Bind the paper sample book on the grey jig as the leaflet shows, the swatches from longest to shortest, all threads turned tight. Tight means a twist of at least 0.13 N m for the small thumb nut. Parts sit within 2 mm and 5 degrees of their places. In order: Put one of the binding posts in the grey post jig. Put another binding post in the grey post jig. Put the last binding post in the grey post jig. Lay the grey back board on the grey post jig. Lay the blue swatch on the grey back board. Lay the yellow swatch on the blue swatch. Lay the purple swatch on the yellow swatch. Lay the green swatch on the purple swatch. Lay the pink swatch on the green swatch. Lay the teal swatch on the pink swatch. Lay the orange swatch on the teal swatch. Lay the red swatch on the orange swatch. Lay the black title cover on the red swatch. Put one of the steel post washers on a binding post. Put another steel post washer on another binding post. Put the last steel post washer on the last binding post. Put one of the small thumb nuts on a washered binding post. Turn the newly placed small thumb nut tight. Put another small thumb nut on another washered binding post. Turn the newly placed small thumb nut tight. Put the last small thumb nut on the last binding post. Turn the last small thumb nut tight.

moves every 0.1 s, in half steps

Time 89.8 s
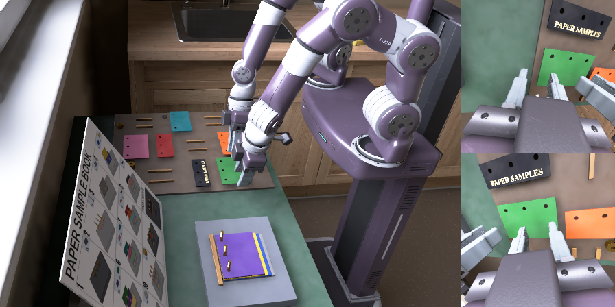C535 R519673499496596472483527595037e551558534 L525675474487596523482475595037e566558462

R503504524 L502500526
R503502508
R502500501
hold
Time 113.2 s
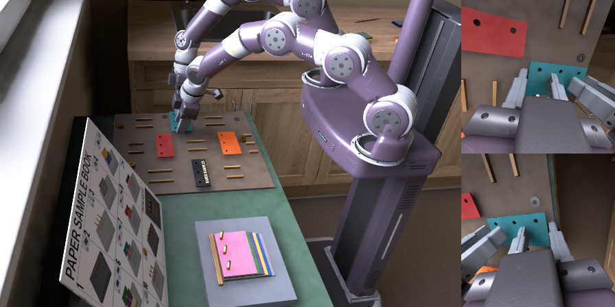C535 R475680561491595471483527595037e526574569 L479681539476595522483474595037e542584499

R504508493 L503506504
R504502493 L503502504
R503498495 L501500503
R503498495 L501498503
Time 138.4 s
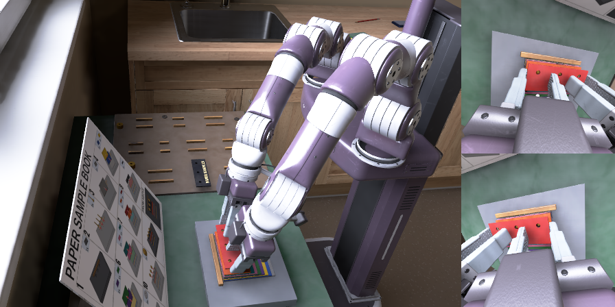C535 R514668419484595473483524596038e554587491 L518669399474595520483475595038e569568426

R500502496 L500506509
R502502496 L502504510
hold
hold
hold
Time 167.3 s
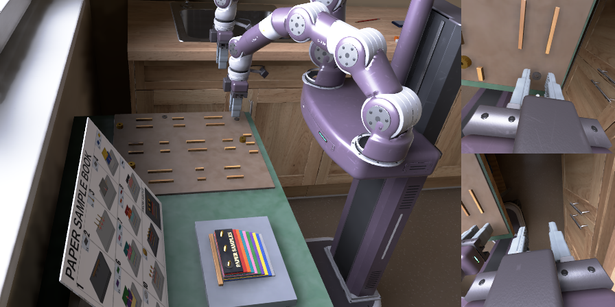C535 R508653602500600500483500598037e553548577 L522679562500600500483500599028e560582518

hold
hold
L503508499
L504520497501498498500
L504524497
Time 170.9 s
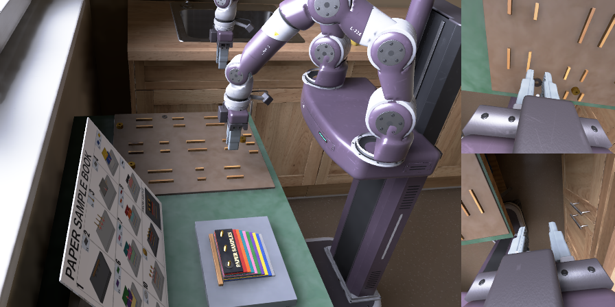C535 R508653602500600500483500598037e553548577 L518668496500600501482499598017e561557480

L496490390
L496490390
L494488389
L494488389
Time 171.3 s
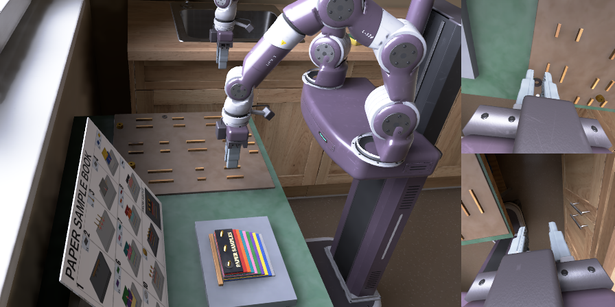C535 R508653602500600500483500598037e553548577 L517666473500600502482498598017e562555468

L494490389
L494490389
L496490390
L497490393496500500500
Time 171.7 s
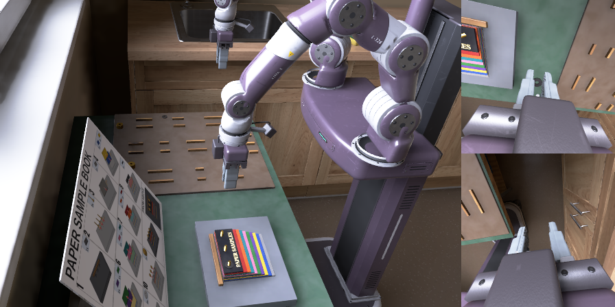C535 R508653602500600500483500598037e553548577 L515664450500600502482498598017e562555457

L494490393
L493488391
L496490390
L496490390
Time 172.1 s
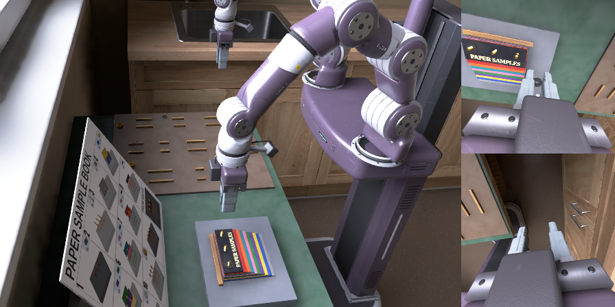C535 R508653602500600500483500598037e553548577 L514662428500600501482499598017e561556446

L496492394
L495498414
L494504441
L496508469
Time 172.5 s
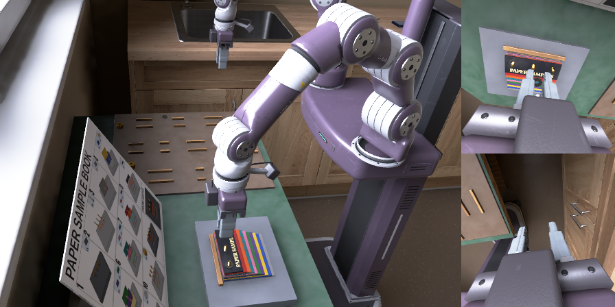C535 R508653602500600500483500598037e553548577 L513661410501600501482499598017e559560437

L497508489
L499504497
hold
hold
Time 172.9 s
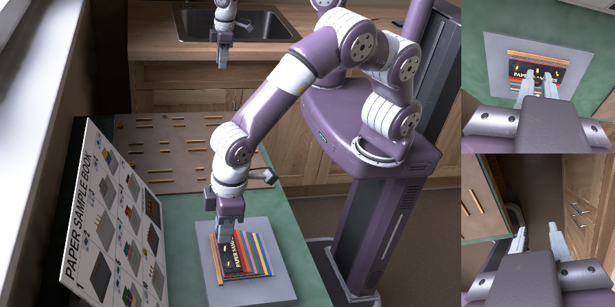C535 R508653602500600500483500598037e553548577 L512663409500600500482500598017e559562436

L502500501
hold
L502508501
L503516499
L503524499
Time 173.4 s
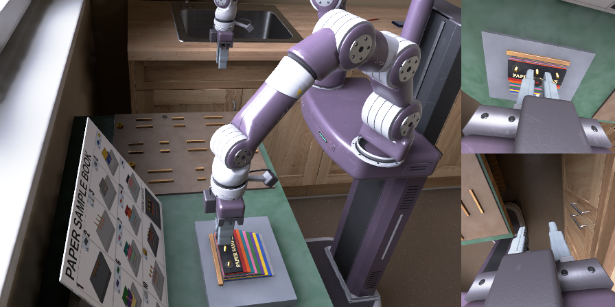C535 R508653602500600500483500598037e553548577 L512665409501600500482500598017e558563436

L502528501
L502524501
L500514500
L498508499
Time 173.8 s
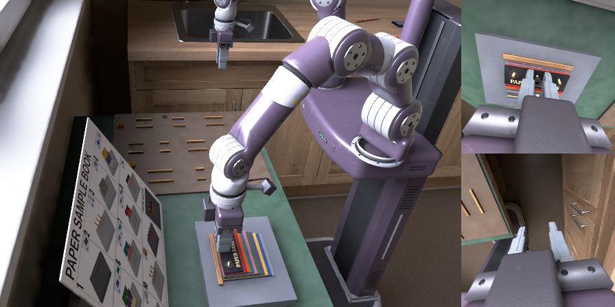C535 R508653602500600500483500598037e553548577 L512670409501600500482500598017e556565435

L498506499
L500508500
L503510499
L503510499
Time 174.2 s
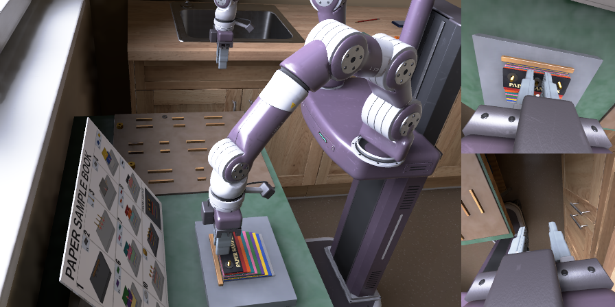C535 R508653602500600500483500598037e553548577 L512672409501600500482500598017e555567434

L502508501
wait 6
L502500501
hold
hold
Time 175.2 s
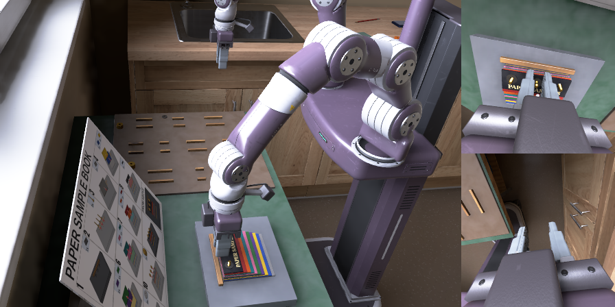C535 R508653602500600500483500598037e553548577 L512673409500600500482500598017e555567434

L502500501500500500511
hold
hold
hold
R501494498500498500500 L504492500
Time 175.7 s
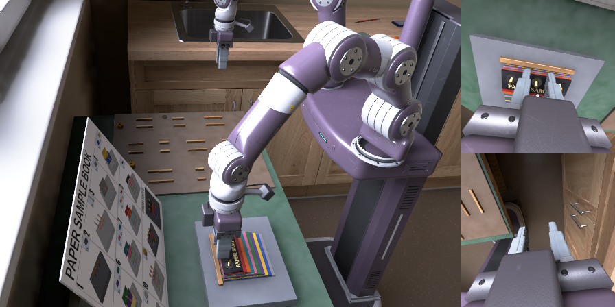C535 R508653602500600500483500598037e553548577 L512673409501600500482500598027e555567434

R497484496499498502500 L507482499
R486480484497494505491 L522464493
R470486467495486509500 L542448488
R450496449494478512500 L564440481
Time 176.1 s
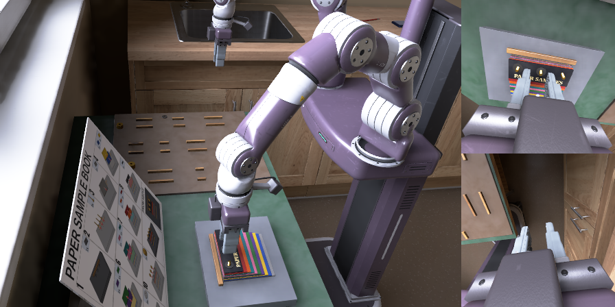C535 R505650598497600498477501597028e553547575 L516666408500600500482500598028e560562435

R435508435491472518500 L580438476
R429518425490468520500 L591438473
R425520423489468521500 L595438473
R425520423489468521500 L594438474
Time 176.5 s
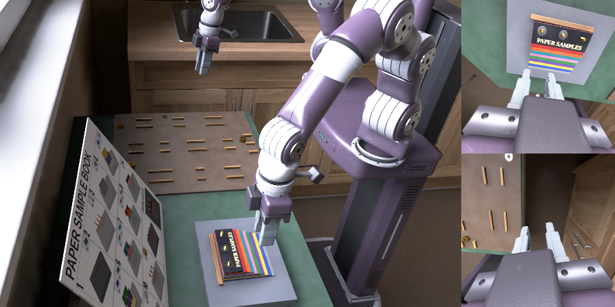C535 R489653583485598490456503590028e547551572 L534653402499600500482500598028e575551437

R429520425491470522500 L592440475
R429526428492472520500 L578454471
R432534431492476516500 L553478467
R434548437494484512500 L518510460
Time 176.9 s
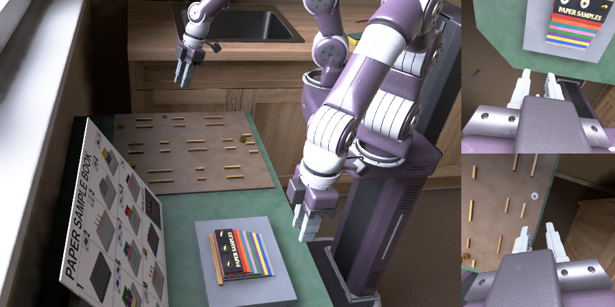C535 R474659568476595480438501579028e538558568 L550644396499600500482500598028e585546439

R437564443496492507500 L483542455
R450568454 L465556459
R465560468 L466548469
R480542483498500504500 L481528481
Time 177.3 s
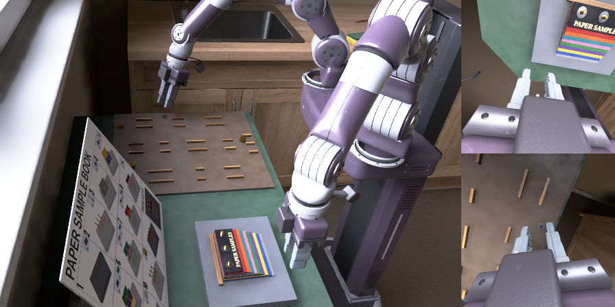C535 R463673557475594478435501576028e527570565 L544654387501600501482499598028e578553430

R494522495 L495510493
R500510500 L500500500
R502504501
hold
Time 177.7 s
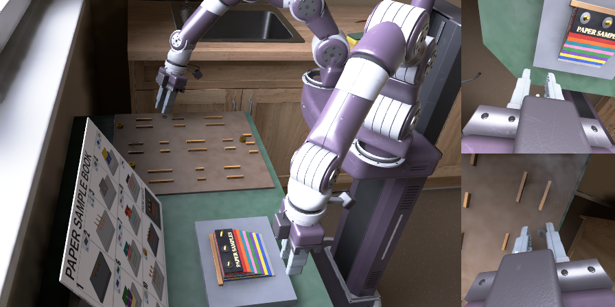C535 R462676557474594477435500576028e525573564 L543656386500600500482500598028e577554428

hold
hold
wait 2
R501498503
hold
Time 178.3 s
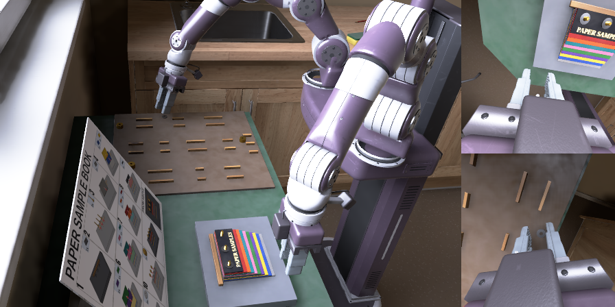C535 R461676557474594478435500576028e525573565 L543656386500600500482500598028e577554429

hold
hold
R502506501
R503512504
R503520504
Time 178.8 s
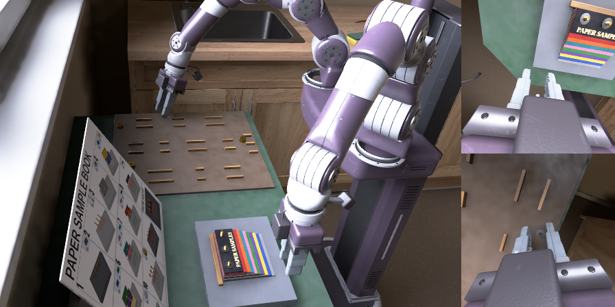C535 R462678557474594478435500576028e524574565 L543656386500600500482500598028e577554429

R501522503
R502520501
R502514501
R502506501
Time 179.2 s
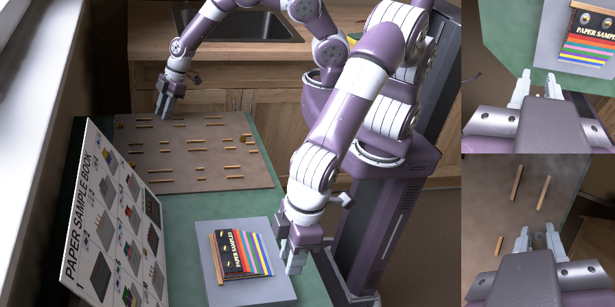C535 R461682557474594478435500576028e523577565 L543656386500600500482500598028e577554429

R502504501
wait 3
R502502501
hold
R499502502501500498486
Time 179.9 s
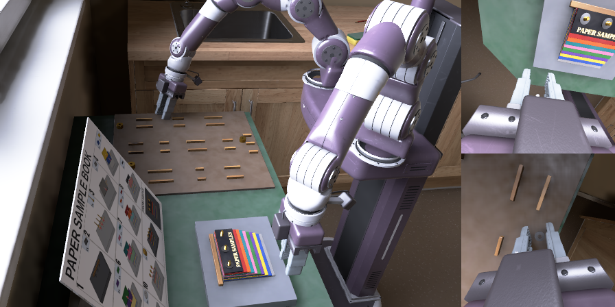C535 R461682557474594478435500576028e523577565 L543656386500600500482500598028e577554428

hold
R502500501500500500500
R502500501499502502497
hold
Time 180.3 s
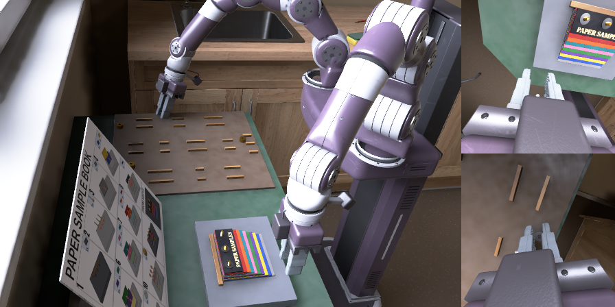C535 R461682557474594478436500577016e523577565 L543656386500600500482500598028e577554428

R502492501500500500496
R503480499
R504460493
R509446482
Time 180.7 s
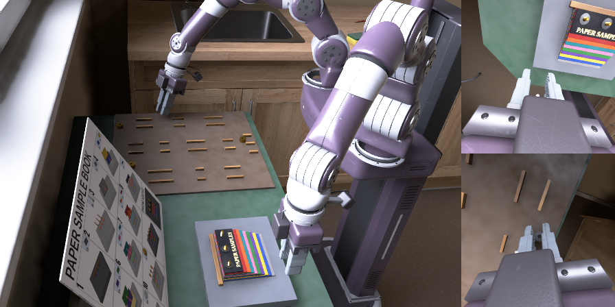C535 R462677556473594478436500577016e525574564 L543656386500600500482500598028e577554429

R518452456500498500500
R528468429500496500500
R534480407
R537486398498496499500
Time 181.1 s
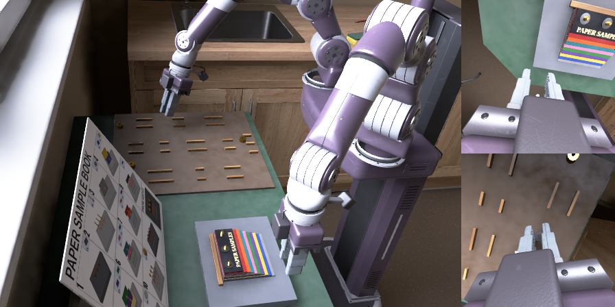C535 R467670540474594478435499576016e530566556 L543656386500600500482500598028e577554429

R537490398498494499500
R538490400
R539488399498496499500
R539488394498496499500
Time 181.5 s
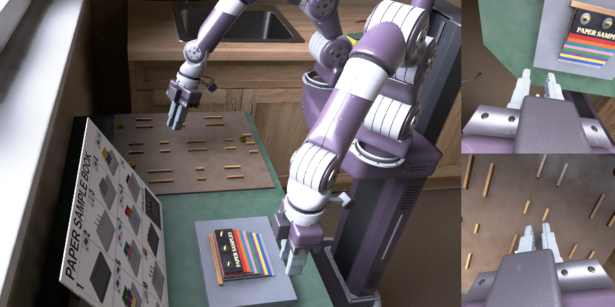C535 R475668518475594477432499574016e534563544 L543656386500600500482500598028e577554429

R537488393498494499500
R538490396
R537490398498496499500
R538490396498496499500
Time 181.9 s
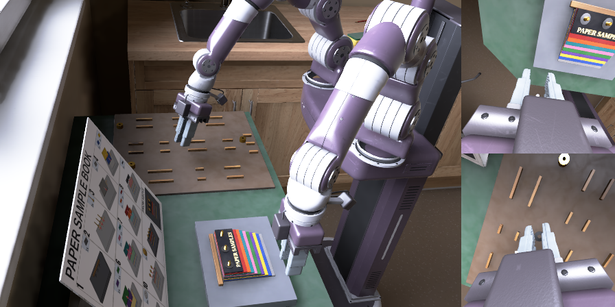C535 R483666495476594477430500572016e538561532 L543656386500600500482500598028e577554429

R538488396498496499500
R538488396500496500500
R537488398499494502500
R538490400
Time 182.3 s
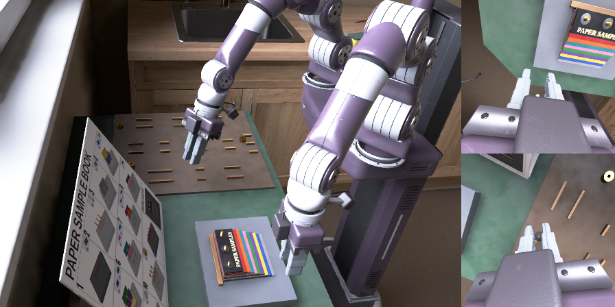C535 R491664472476594476428499569016e543562521 L543656386500600500482500598028e577554429

R538488396498496499500
R538488396498496499500
R538490396498496499500
R537490398497496501500
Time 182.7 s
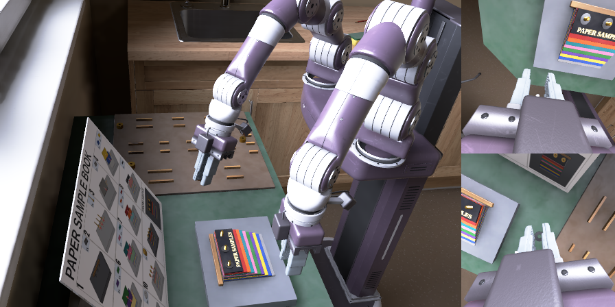C535 R499662450477594476426499568016e548567509 L543656386500600500482500598028e577554429

R538490396497494501500
R538488396
R537488398498496499500
R534490403498496499500
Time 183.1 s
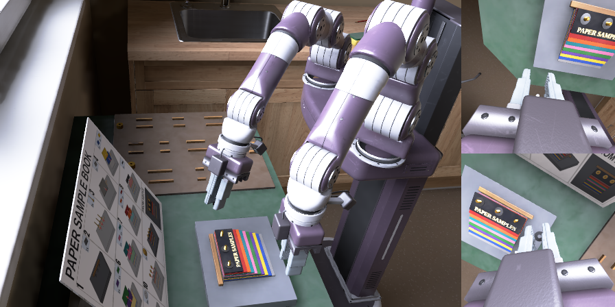C535 R507660428478594475424500565016e552576498 L543656386500600500482500598028e577554429

R528498420497496501500
R519506442
R509510469
R503508490
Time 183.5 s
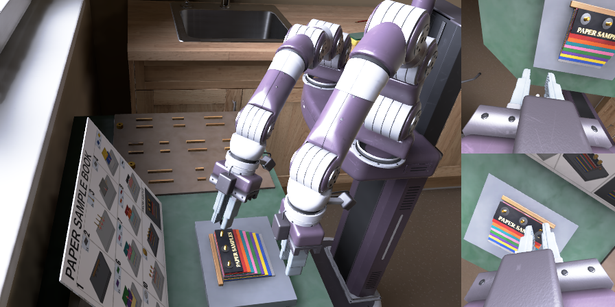C535 R510661417478594474424500564016e554587491 L543656386500600500482500598028e577554429

R500504500
hold
hold
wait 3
R500498504
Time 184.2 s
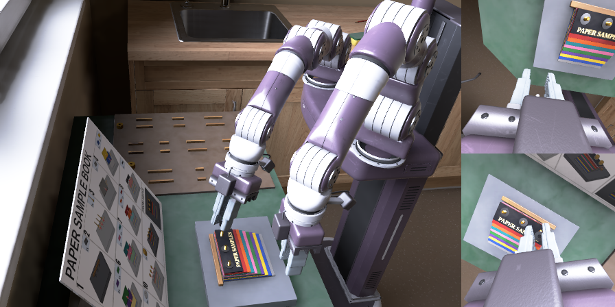C535 R510662417478594474423500564016e553588490 L543656386500600500482500598028e577554429

hold
hold
hold
R504506505
R507514508
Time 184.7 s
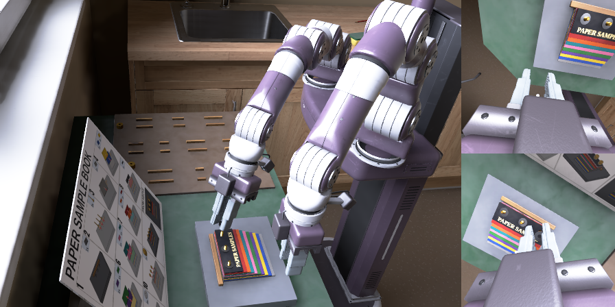C535 R510663417478594474423500564016e553588491 L543656386500600500482500598028e577554429

R507518508
R504516505
R502512501
R498508499
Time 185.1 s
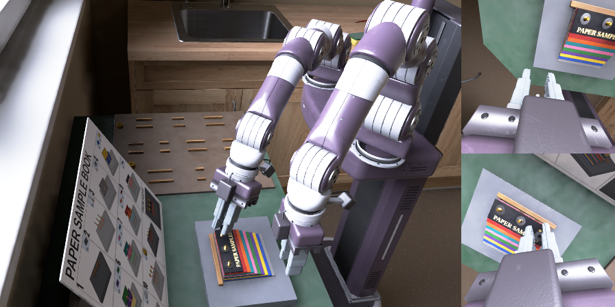C535 R510667417478594474424500564016e553589490 L543656386500600500482500598028e577554429

R496504498
R496502498
R500508500
R503510504
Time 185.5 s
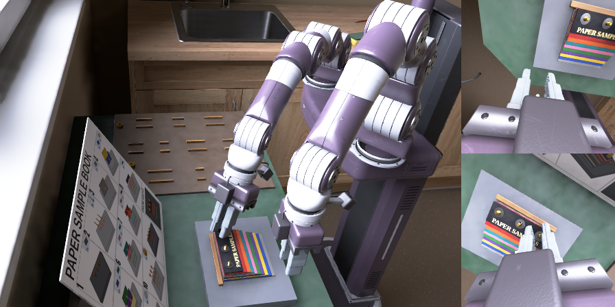C535 R510668417478594474423500564016e553591490 L543656386500600500482500598028e577554429

R503508504
R501506503
hold
hold
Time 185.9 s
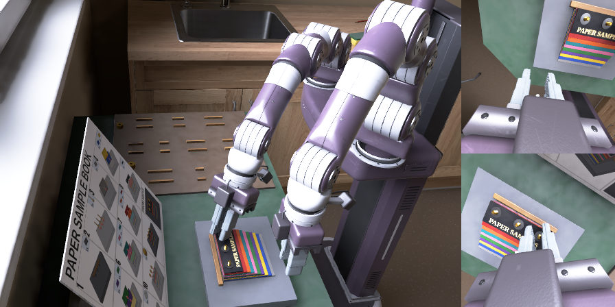C535 R510670417478594474423500564016e553592490 L543656386500600500482500598028e577554429

hold
R504498502500500500512
hold
hold
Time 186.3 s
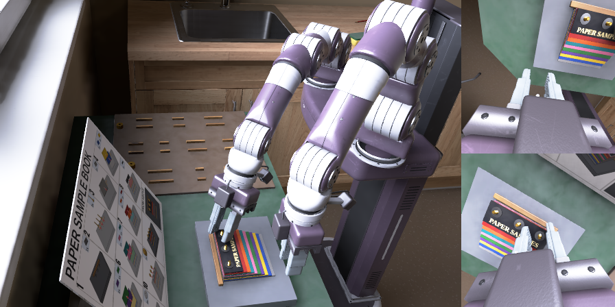C535 R510670417478594474423500564028e553592489 L543656386500600500482500598028e577554429

hold
R501496503
R500484504
R498472508
R487466525500504500500
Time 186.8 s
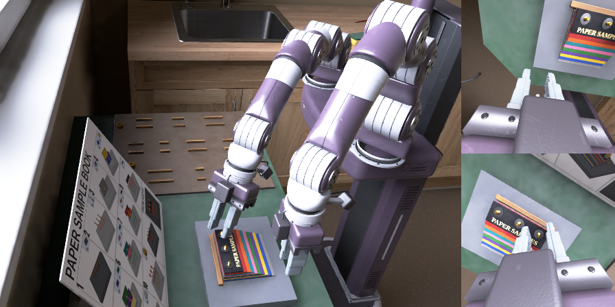C535 R509667418478594474424500565028e553590490 L543656386500600500482500598028e577554429

R474468545500508500500
R458480568500510500500
R445496584500514500500
R441504593501516498500
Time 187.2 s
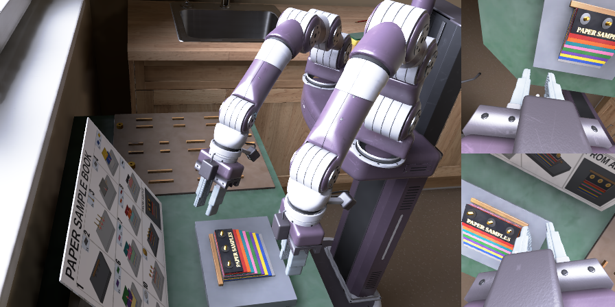C535 R499664432476594475430500571028e549581497 L543656386500600500482500598028e577554429

R438506598503516499500
R436506598502516501500
R437506596500516500500
R439506597500516500500
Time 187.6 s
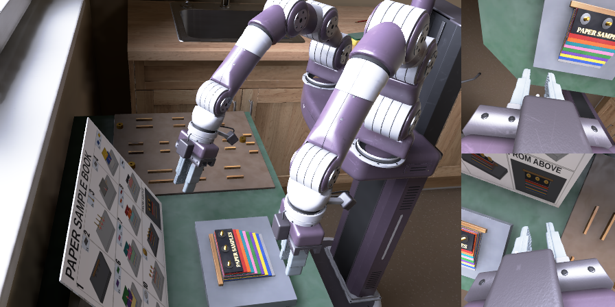C535 R485666453474594478438501579028e542575507 L543656386500600500482500598028e577554429

R437506600502516501500
R438506598502516501500
R437506596502516501500
R439508597502516501500
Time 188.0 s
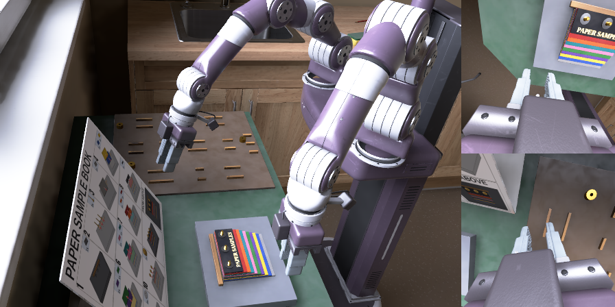C535 R472668474471594482448500585028e535573517 L543656386500600500482500598028e577554429

R440506595502516501500
R438504594500516500500
R437504596500516500500
R437506596502516501500
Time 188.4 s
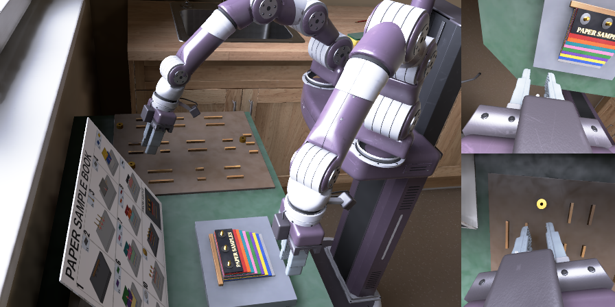C535 R458669494470594485458501591028e528575526 L543656386500600500482500598028e577554429

R437506596502516501500
R437506596501516503500
R437506596501516503500
R438508598500516500500
